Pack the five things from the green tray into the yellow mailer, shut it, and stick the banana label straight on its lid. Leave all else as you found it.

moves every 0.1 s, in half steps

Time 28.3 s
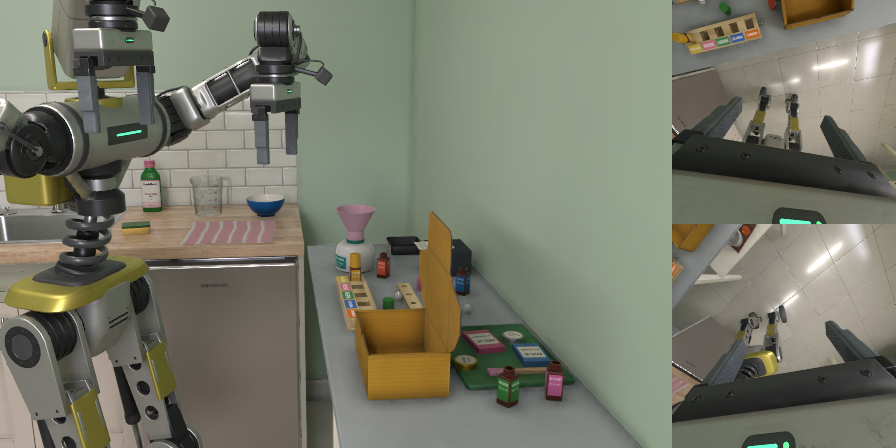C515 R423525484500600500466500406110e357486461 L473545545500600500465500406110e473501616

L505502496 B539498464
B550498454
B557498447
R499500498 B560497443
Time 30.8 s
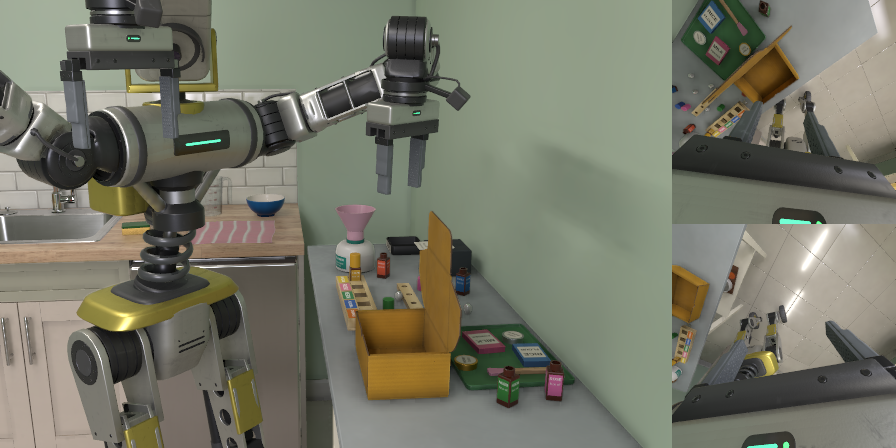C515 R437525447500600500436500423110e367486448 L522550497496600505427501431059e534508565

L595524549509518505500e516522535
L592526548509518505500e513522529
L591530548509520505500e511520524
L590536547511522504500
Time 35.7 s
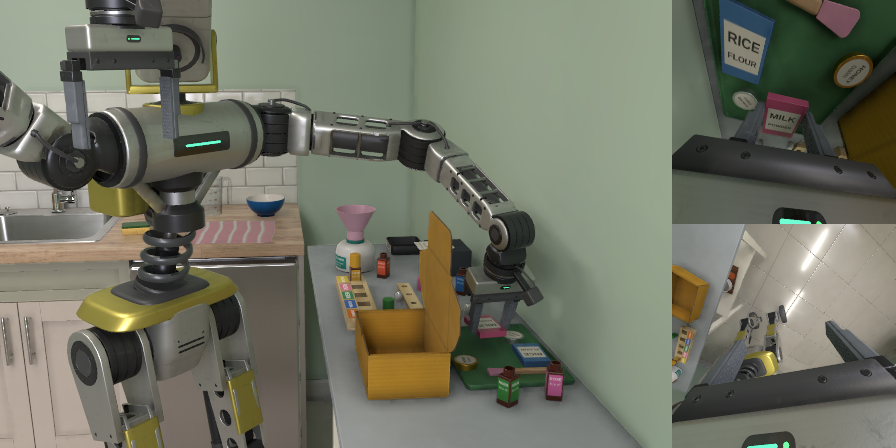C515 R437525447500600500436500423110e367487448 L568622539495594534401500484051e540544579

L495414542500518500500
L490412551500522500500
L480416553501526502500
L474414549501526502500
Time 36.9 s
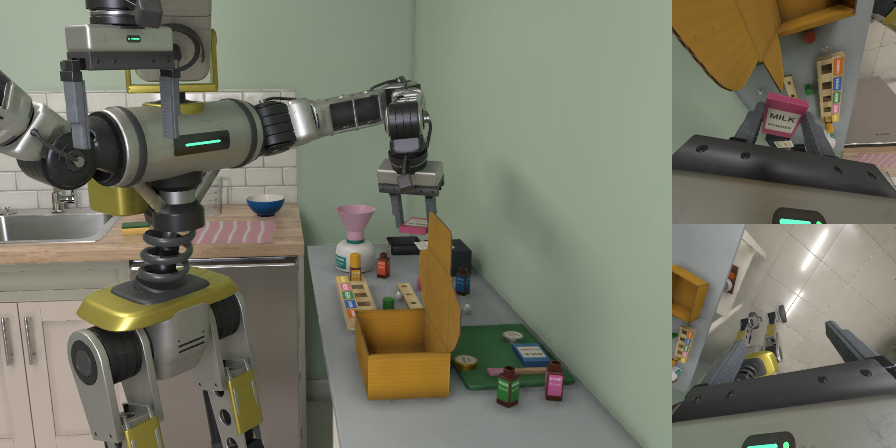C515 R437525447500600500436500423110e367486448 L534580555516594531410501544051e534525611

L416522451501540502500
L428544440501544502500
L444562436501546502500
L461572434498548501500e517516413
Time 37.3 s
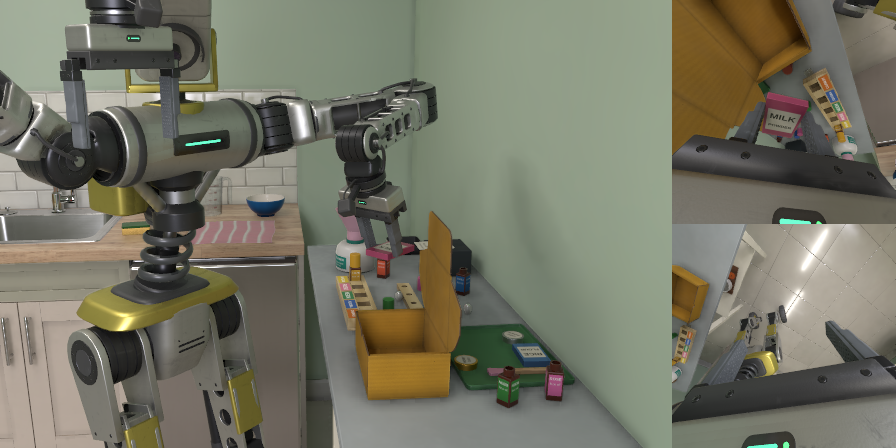C515 R437525447500600500436500423110e367486448 L519590542525594524430500572051e539525594

L479580435498550501500
L495584436500552500500
L510588440500554500500
L519590445498554501500
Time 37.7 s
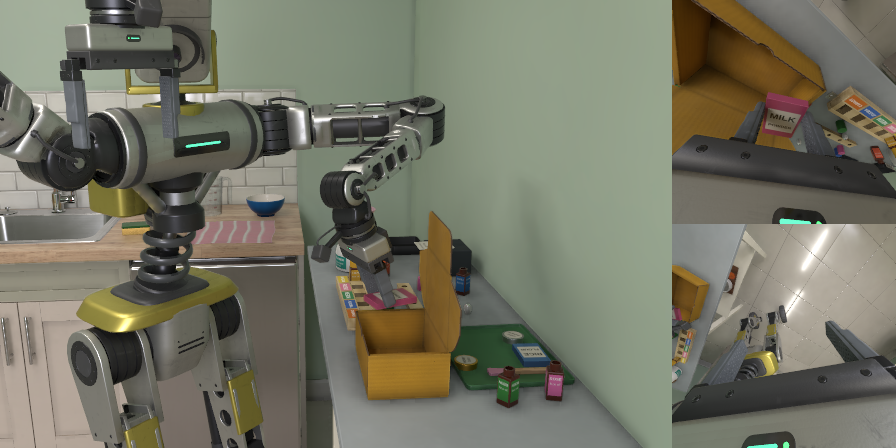C515 R437525447500600500436500423110e367487448 L519609529532594513463500593051e541533579

L523590450498550501500
L526586457500546500500e498534477
L523574469500534500500e498524481
L515560484500518500500
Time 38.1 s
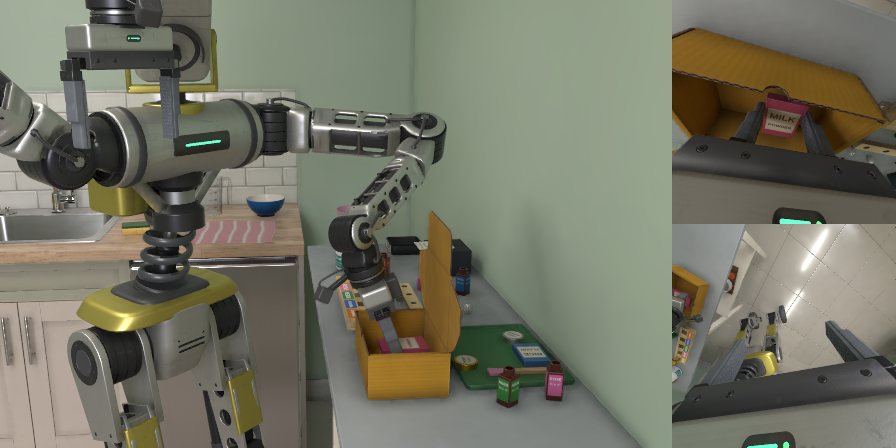C515 R437525447500600500436500423110e367486448 L524626521534594503492500600051e540540573

L508546494500508500500
L503532497
L500516500
hold
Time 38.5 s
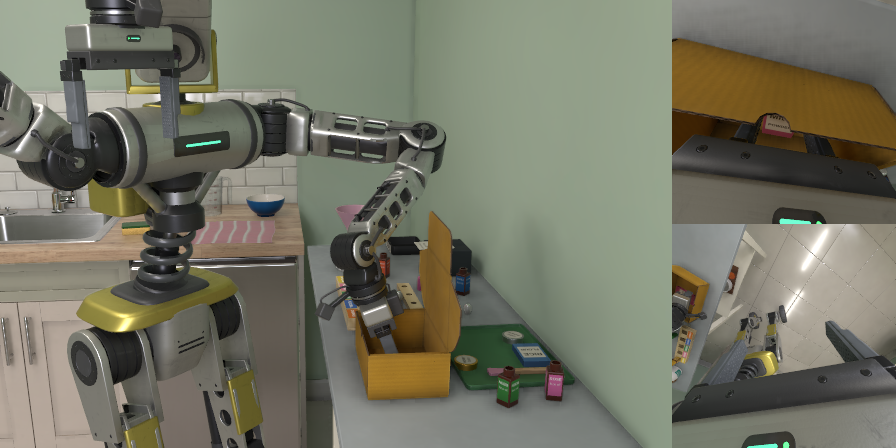C515 R437525447500600500436500423110e367487448 L524632521534594502494500600051e540544571

hold
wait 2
L502500499500500500510
hold
L500500500
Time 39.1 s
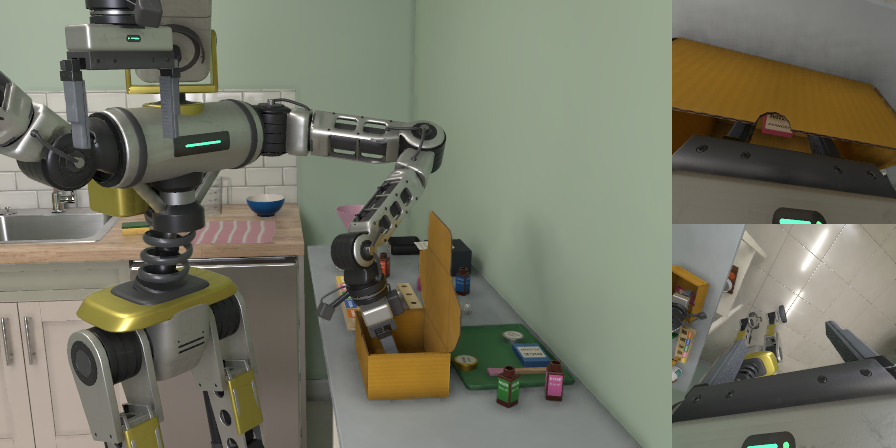C515 R437525447500600500436500423110e367487448 L524632521534594502494500600061e540544571

hold
L500490500
L500472500499498498500
L496448491496492500500
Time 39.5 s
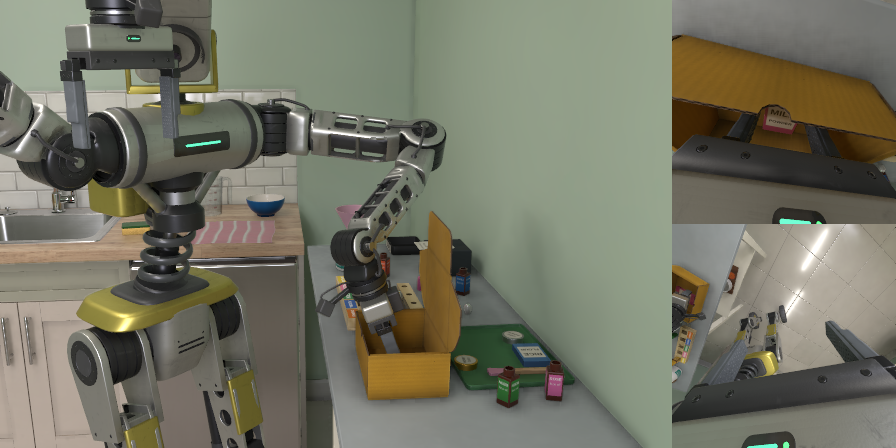C515 R437525447500600500436500423110e367487448 L524630521534594502494500600061e540543572

L493428479494482501500
L493416466489470501500
L492410455487462500500
L496408449484454499500
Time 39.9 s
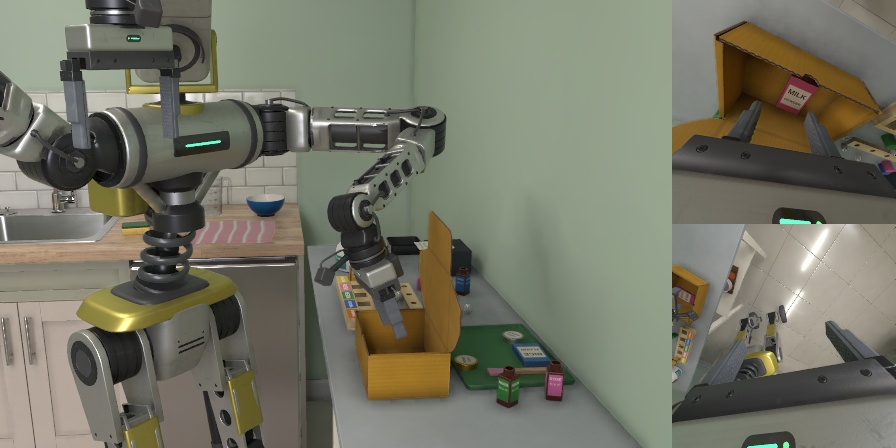C515 R437525447500600500436500423110e367487448 L523612514534594502473508596061e540536570

L504410446482450499500e492458468
L513414443480448500500e490460469
L525418440479444498500
L540426440479442498500
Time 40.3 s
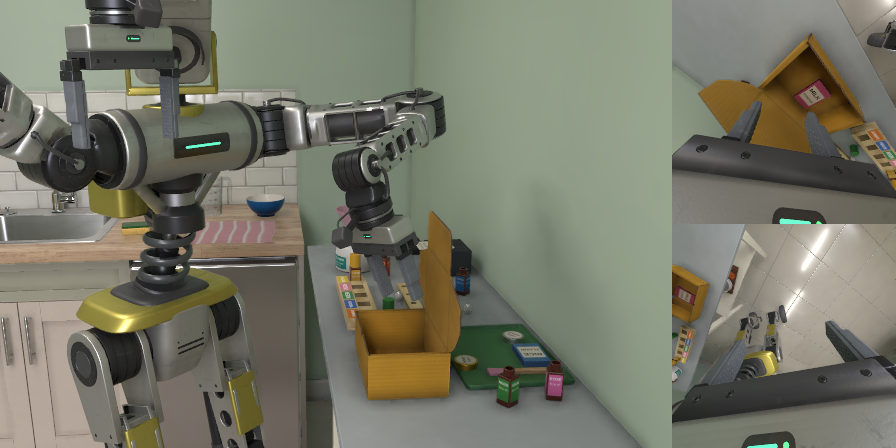C515 R437525447500600500436500423110e367487448 L525593501534594502438521576061e538528564

L556436441478440499500
L570448446477438497500
L582460453477436497500
L594474465475434498500
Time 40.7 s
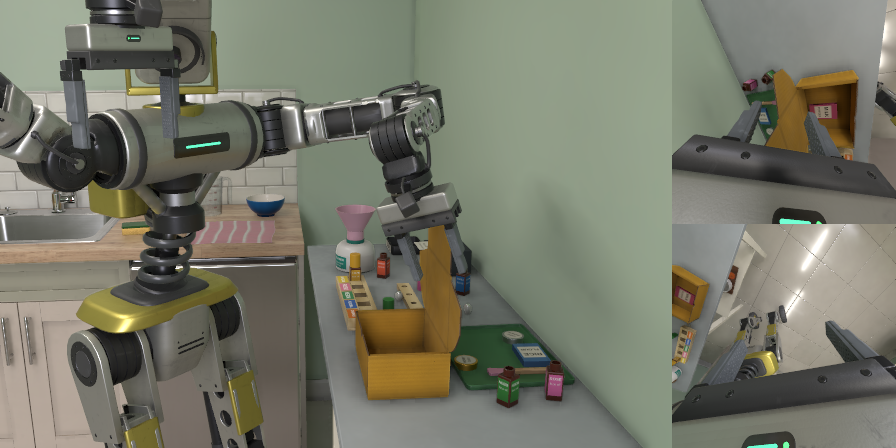C515 R437525447500600500436500423110e367487448 L540581489533594502411531535061e537525559

L601490480475434498500e500502496
L603506499475436498500
L601520517477440497500
L596534535479442497500
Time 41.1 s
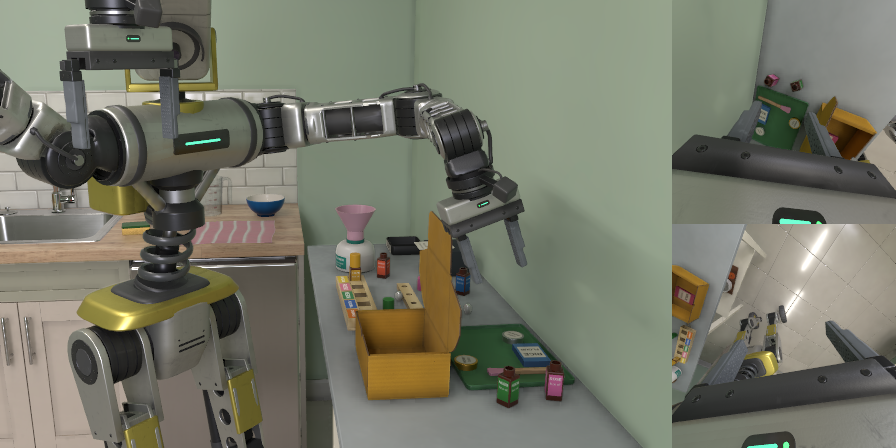C515 R437525447500600500436500423110e367486448 L562581488533594502407533483061e537528559

L586542548479442497500
L572550557477442497500
L561556565477440497500e512528554
L547562569478438499500e509526553
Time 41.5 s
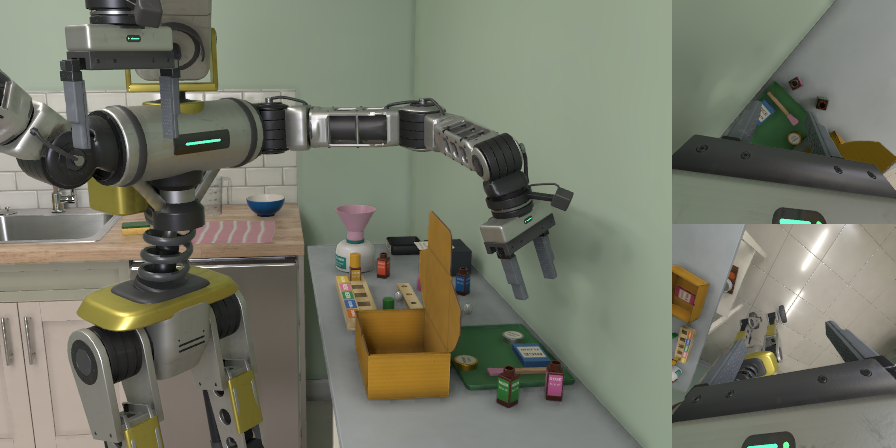C515 R437525447500600500436500423110e367486448 L579592500534594501426527439061e540534569

L534568570478436499500
L522574571475436498500
L513576571475434498500
L505578568475434498500
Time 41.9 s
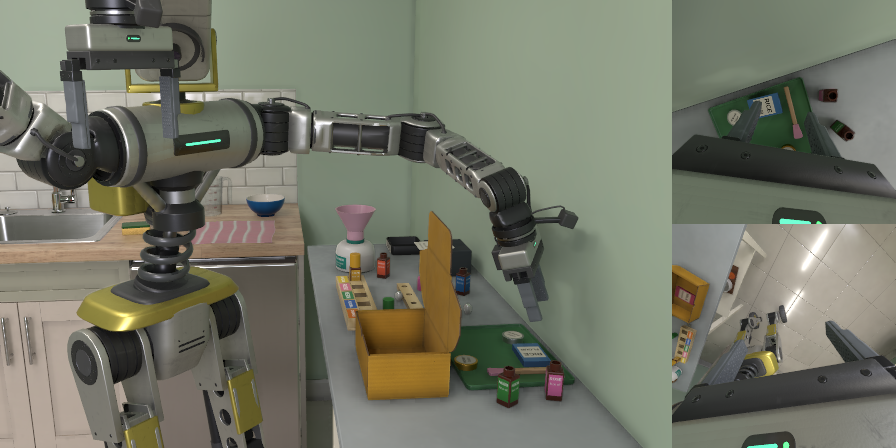C515 R437525447500600500436500423110e367486448 L584608516534594501464514408061e541542582

L498578563478438499500
L497570550482452499500e494524536
L499552531488470499500
L500530515496484500500
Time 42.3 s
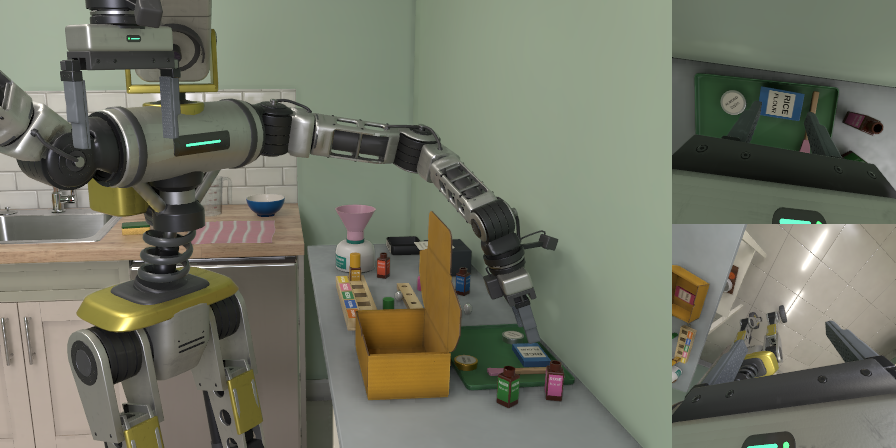C515 R437525447500600500436500423110e367487448 L584622527534594501500501400061e539548590

L500514504498494501500
hold
hold
hold
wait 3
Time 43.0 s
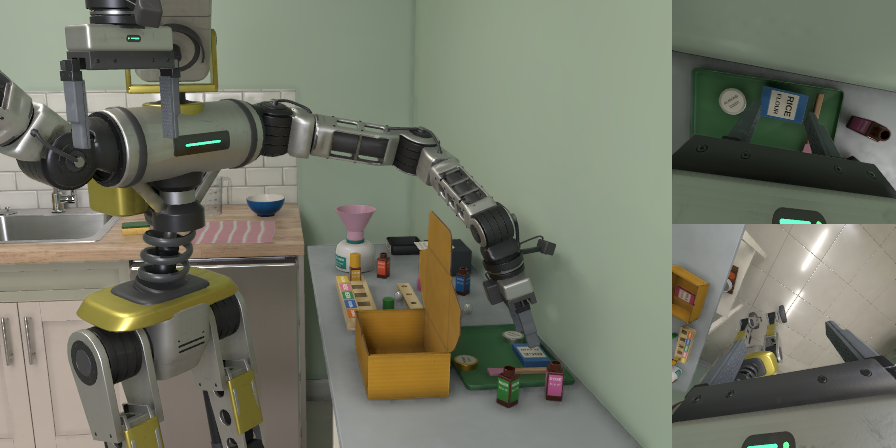C515 R437525447500600500436500423110e367486448 L584624528534594501502500400061e539549590

L500500500500500500526
hold
hold
hold
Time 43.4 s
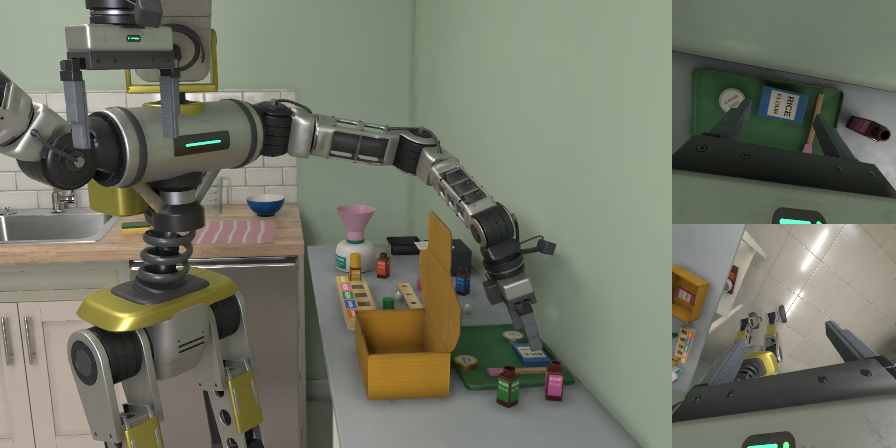C515 R437525447500600500436500423110e367486448 L584624528534594501502500400087e539549590

L500506500
L503516501
L503526501
L504530500
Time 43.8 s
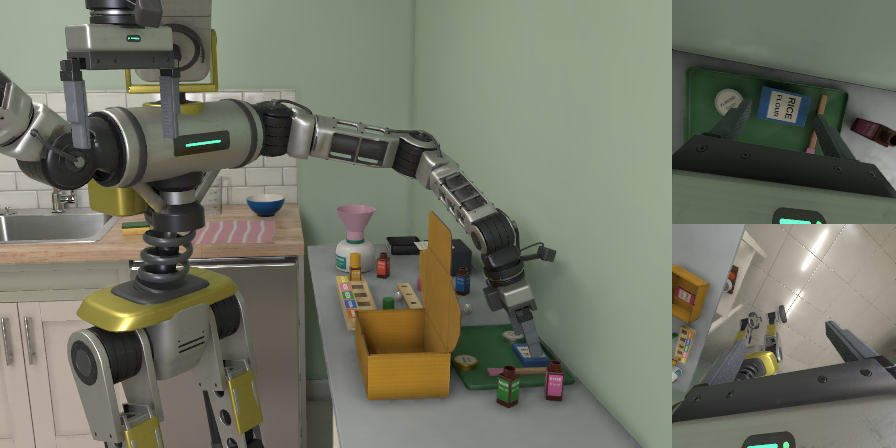C515 R437525447500600500436500423110e367486448 L584627528534594501503500400087e539550589

L506526499
L504522500
L503516501
L501510502
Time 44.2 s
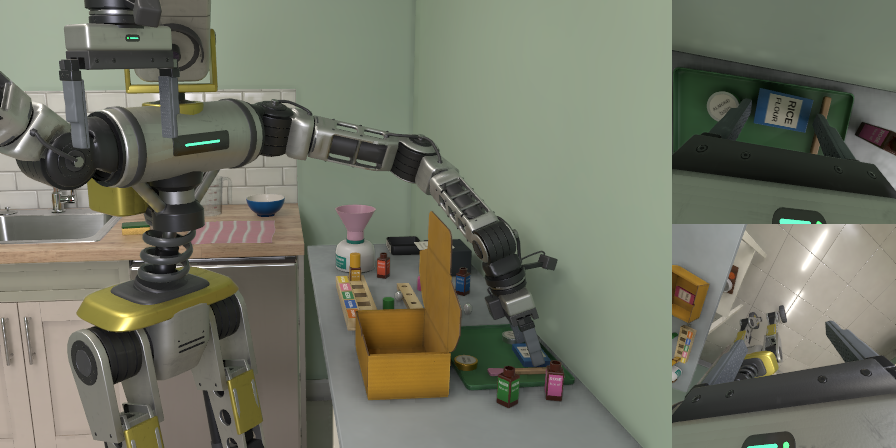C515 R437525447500600500436500423110e367486448 L585631527534594500503499400087e539552588

L501510502
hold
hold
L499502503
L500496504
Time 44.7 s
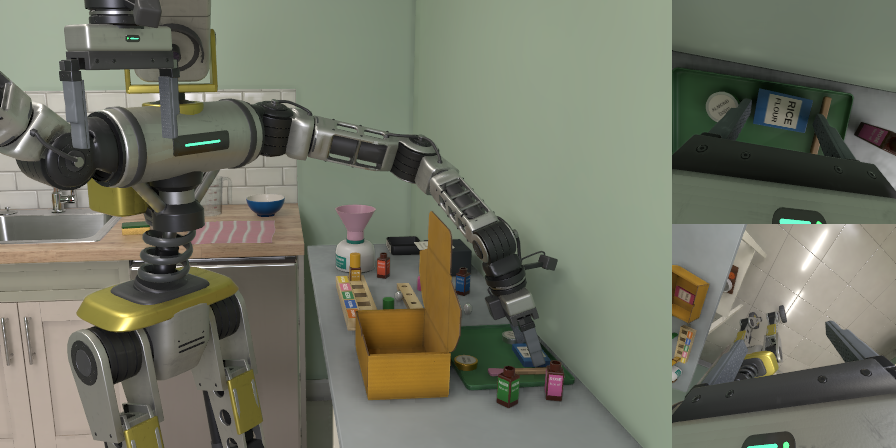C515 R437525447500600500436500423110e367487448 L585631527534594500502499400087e539552588

L499494503
hold
hold
hold
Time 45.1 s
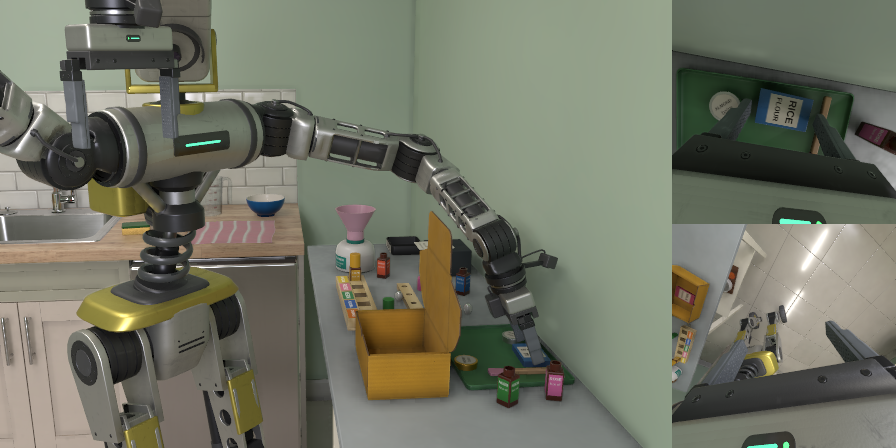C515 R437525447500600500436500423110e367487448 L585630528534594501502500400087e539552588

L502502499500500500493
L500506500
L500510500
L500510500
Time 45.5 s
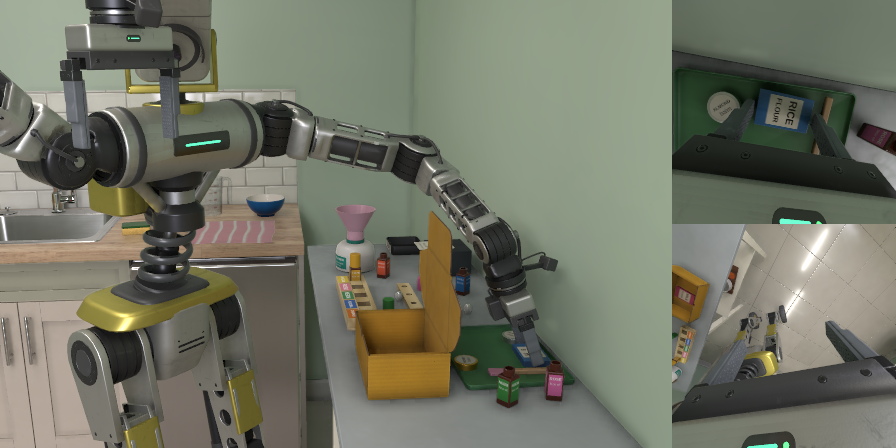C515 R437525447500600500436500423110e367486448 L586632528534594501503500400080e539552588

L500506500
hold
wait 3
L500500500500500500490
hold
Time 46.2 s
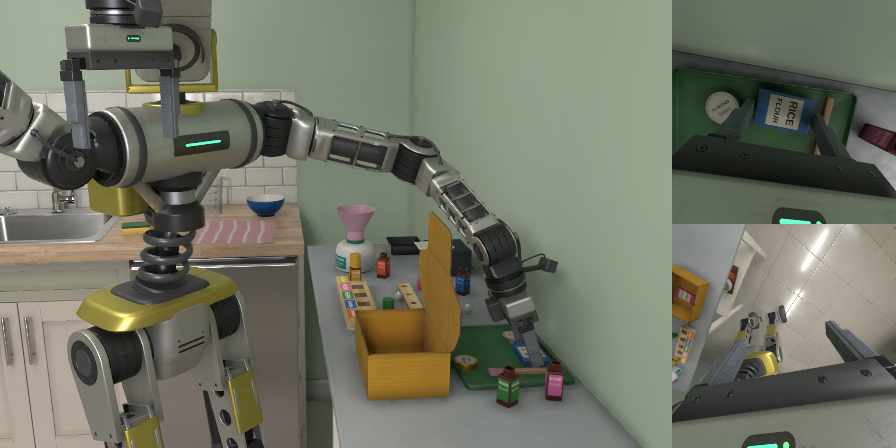C515 R437525447500600500436500423110e367486448 L585632528534594501502500400073e539553588

hold
hold
L500500500500500500496
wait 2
L496480500
L491458500
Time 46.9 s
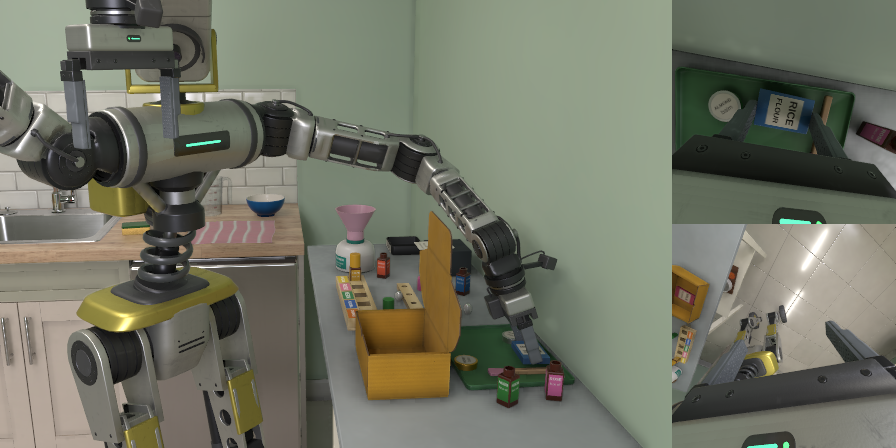C515 R437525447500600500436500423110e367486448 L585629528534594501502500400073e539552588

L493432499e505466515
L497416499e505460515
L501404497e504460514
L498398496e503460512
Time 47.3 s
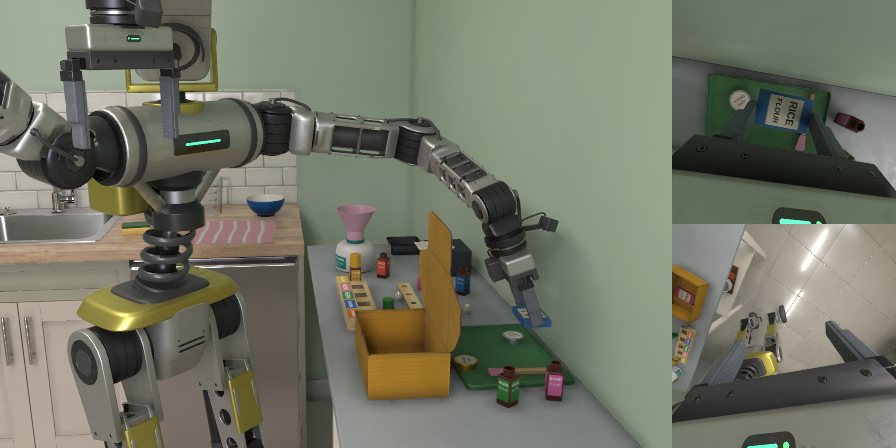C515 R437525447500600500436500423110e367486448 L584611527534594500502500400073e540544592

L494394496500498500500
L488396497
L475400494
L464404493
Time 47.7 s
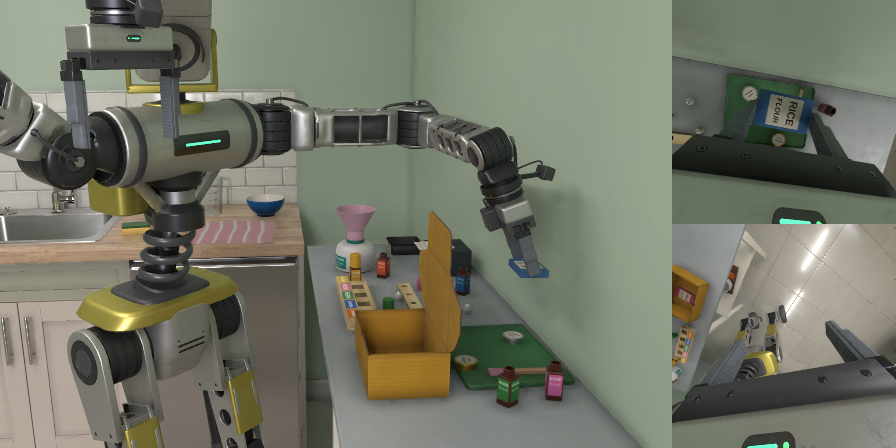C515 R437525447500600500436500423110e367486448 L580588526534594501503499400073e540536595

L450410492
L439416493e498464501
L428426491e498464496
L419434491501498502500
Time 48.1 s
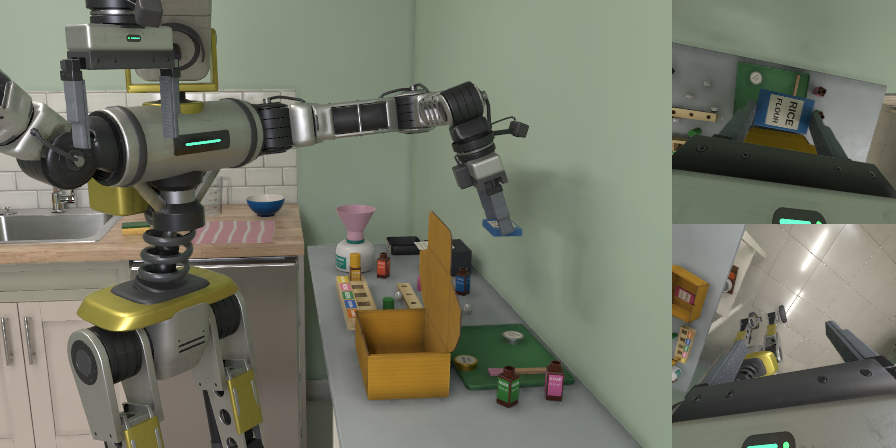C515 R437525447500600500436500423110e367486448 L566570524534594501503499400073e539529595

L412444490
L409454489
L405464489e499472478
L399476487500500500500e495456476
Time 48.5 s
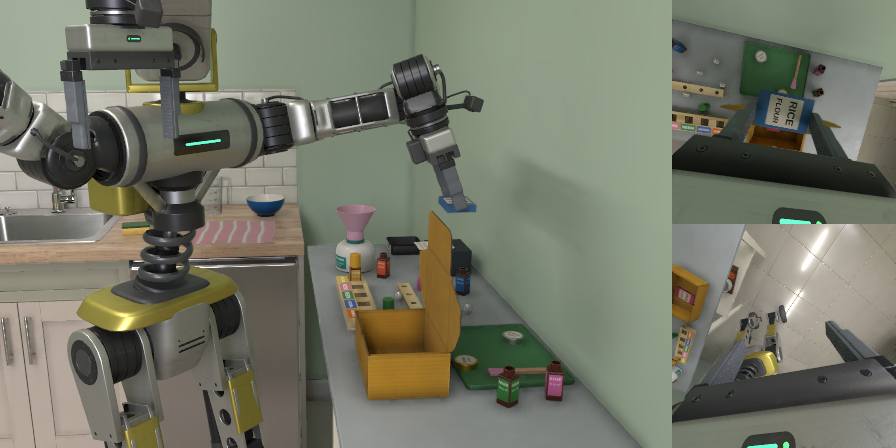C515 R437525447500600500436500423110e367486448 L548561523534594501504500400073e539524592

L399502487e494454472
L406528488e496470467
L431562490501498502500
L457588493
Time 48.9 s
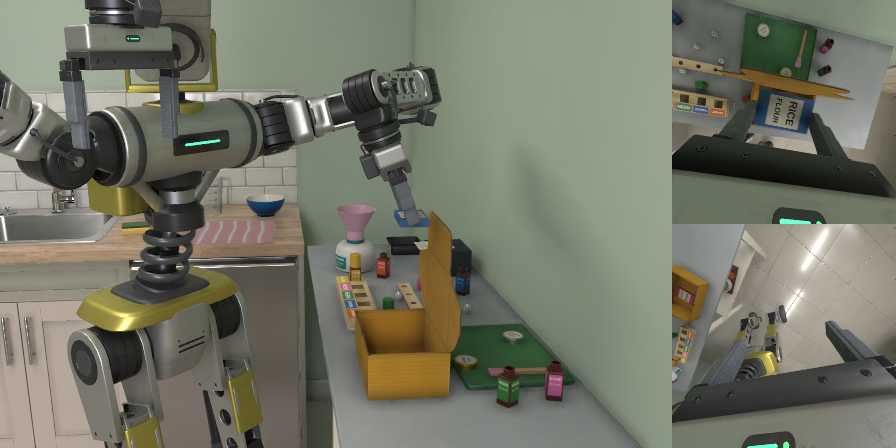C515 R437525447500600500436500423110e367486448 L528569520535594502505500400073e539518585

L480602496
L495606498
L504606498
L508604498
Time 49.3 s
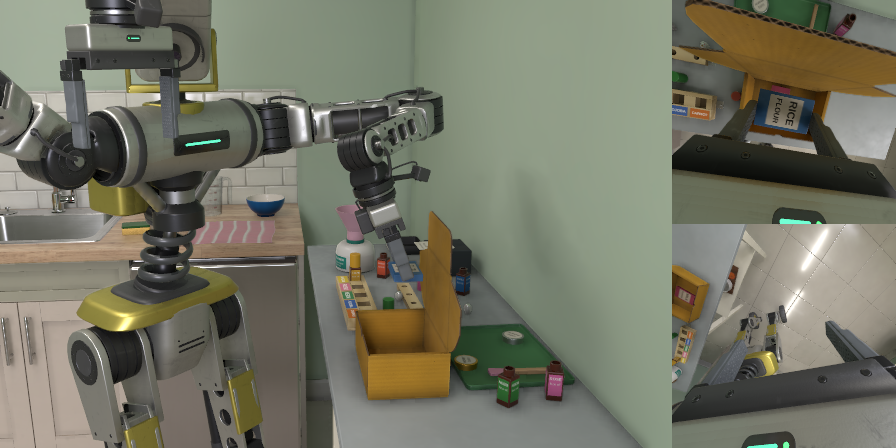C515 R437525447500600500436500423110e367486448 L527593520534594502505501400073e541529582

L513604500
L516604501500498500500
L516602501
L513596500
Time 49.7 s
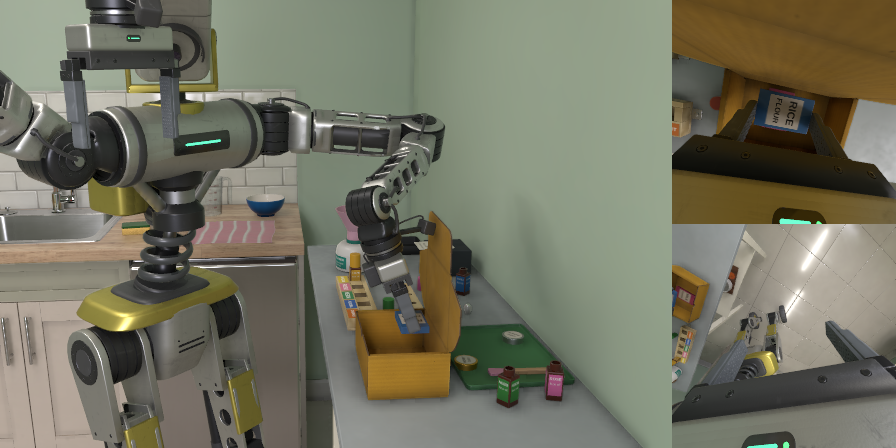C515 R437525447500600500436500423110e367486448 L530615520534594503506501400073e541541581

L509580500e497536493
L507562501497500499500e497524493
L504546500
L500534500
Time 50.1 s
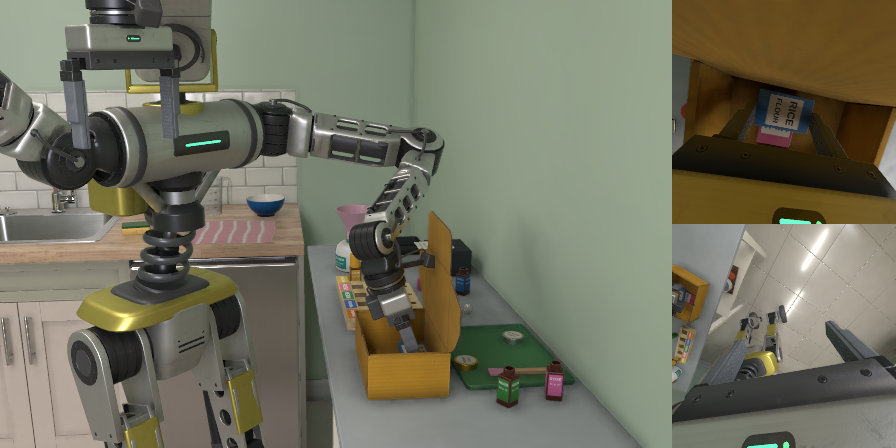C515 R437525447500600500436500423110e367487448 L532628520534594502506500400073e540548580

L500516500
hold
hold
L500502500500500500511
hold
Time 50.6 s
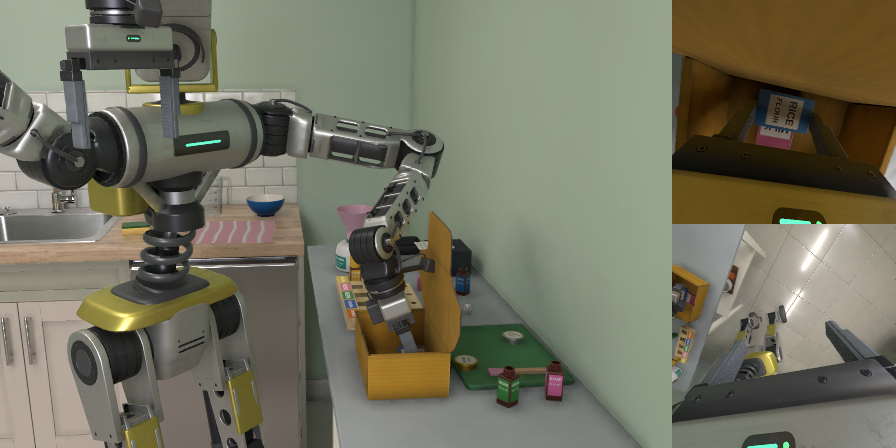C515 R437525447500600500436500423110e367486448 L532630520534594502506500400083e540549579

hold
hold
L499488498
L499470498500502500500
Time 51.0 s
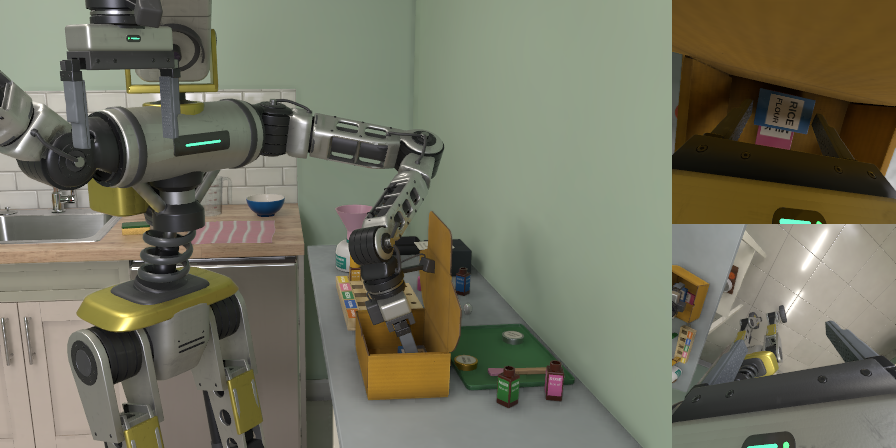C515 R437525447500600500436500423110e367486448 L532629520534594502506500400084e540549579

L492450488500512500500
L483432468500526500500
L475422450500540500500e503454474
L470420439502552499500
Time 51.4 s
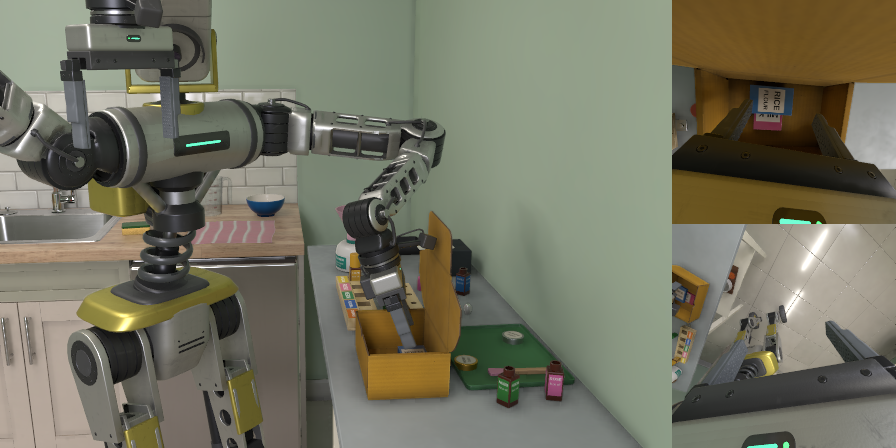C515 R437525447500600500436500423110e367487448 L528615513534594495488499401084e541542577

L472420434502558499500
L476418429501560502500
L484420426501562502500
L492422425500562500500
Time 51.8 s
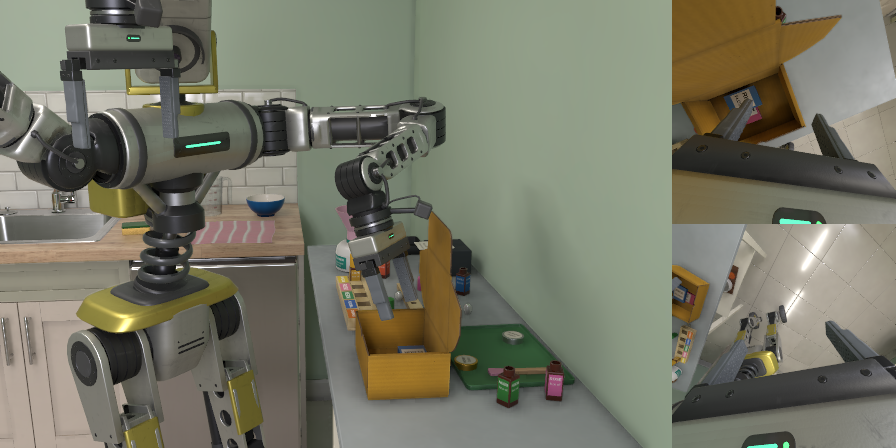C515 R437525447500600500436500423110e367487448 L523597498528594481445500416084e540532571

L507426424500564500500e493460481
L524430427500564500500
L541438435500564500500
L558448445500564500500
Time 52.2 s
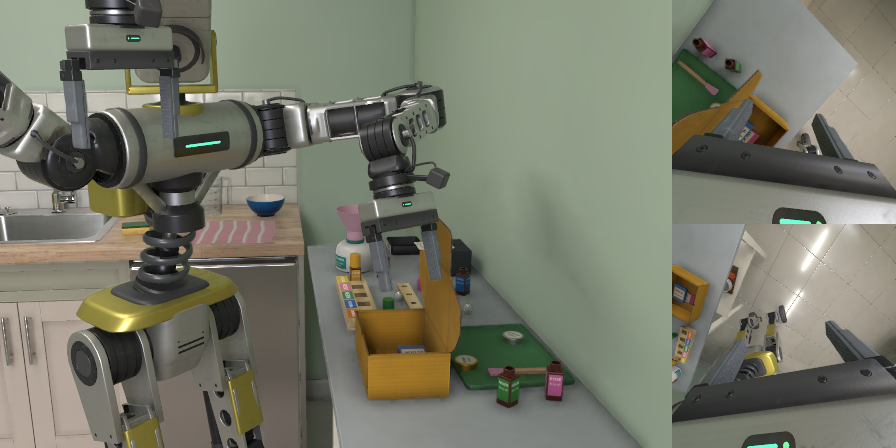C515 R437525447500600500436500423110e367487448 L528582483516594471413500451084e539526568

L576460459500566500500
L588478477499566498500
L593496501499566498500
L593512525499564498500
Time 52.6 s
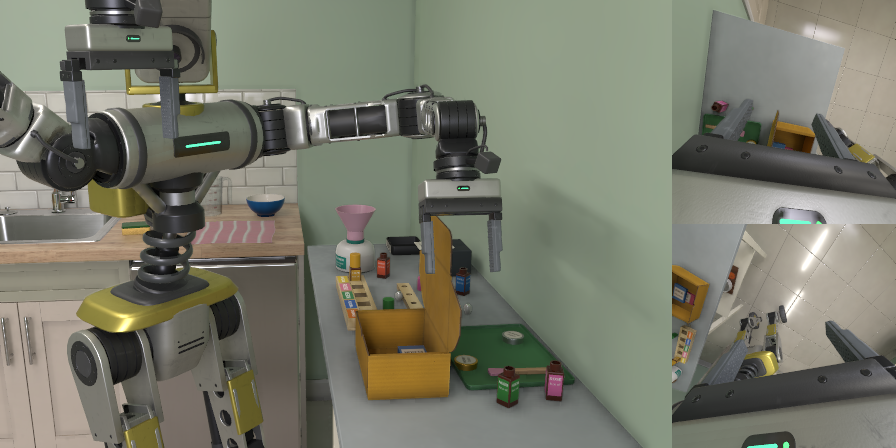C515 R437525447500600500436500423110e367487448 L543576477502594466400499492084e539529568

L584530543499564498500e506526513
L570546556501566497500e504526518
L553558566501566497500
L534568573500564500500
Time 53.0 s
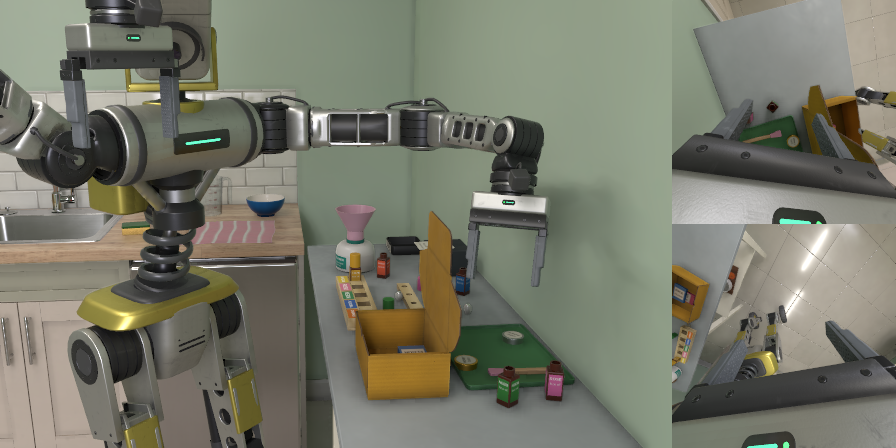C515 R437525447500600500436500423110e366486448 L561585489485594470411500545084e540535571

L516576574500562500500
L500578572499562498500
L489582571499560498500
L482584570502558499500
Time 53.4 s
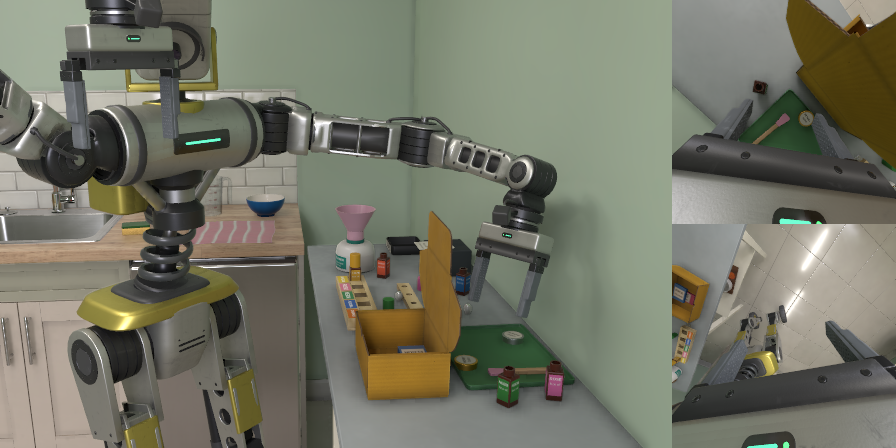C515 R437525447500600500436500423110e366486447 L562603505473594479440500580084e540544578

L477582566502554499500e497528526
L475580560500548500500e497524526
L475570547500538500500e496522520
L482554528500524500500
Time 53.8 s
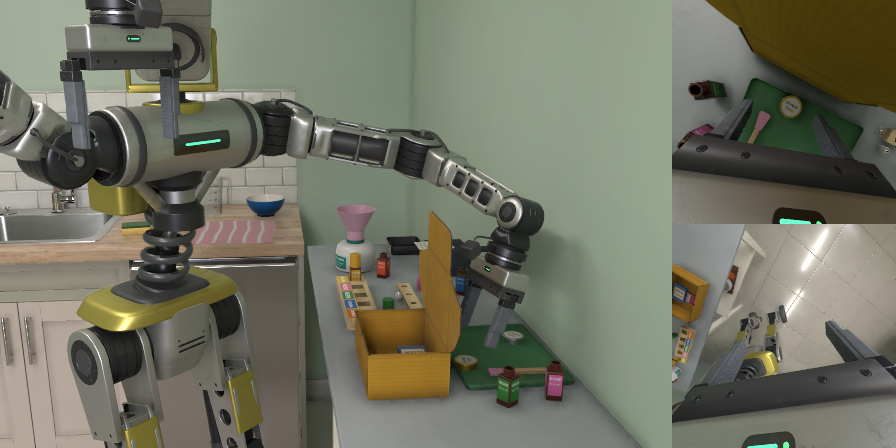C515 R437525447500600500436500423110e367486448 L557620518467594490472500596084e539550583

L489532514500514500500
L496512506
hold
hold
